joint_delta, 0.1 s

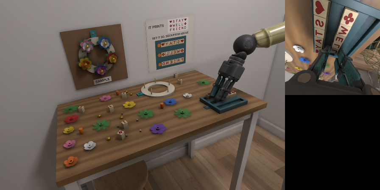R joints 128 71 40 129 -69 -48 -38, 565 -250 832, 7 50 -87, -99 16 1, 24. Torso joints 529. Base. Camera 123 391 1235, 77 -44 -46, -53 -84 -9

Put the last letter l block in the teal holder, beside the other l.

R499500500500500502500506 B500500500
